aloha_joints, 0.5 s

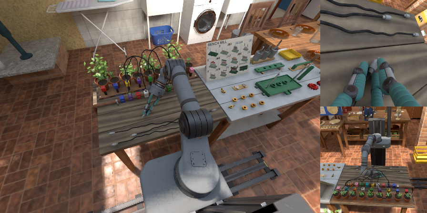R joints 19 -15 77 66 9 94 -91, 526 95 22, -46 63 -63, -37 51 78, 21. Torso joints 766. Base. Head -17 54. Camera 10 147 790, 56 -17 -81, -29 -96 0
[0.340, -0.254, 1.349, 1.150, 0.149, 1.645, -1.582, 0.16, 0.766, 0.000, 0.000, 0.000, -0.296, 0.942]

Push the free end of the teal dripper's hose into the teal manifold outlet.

[0.336, -0.260, 1.351, 1.173, 0.172, 1.615, -1.580, 0.00, 0.766, 0.000, 0.000, 0.000, -0.295, 0.942]
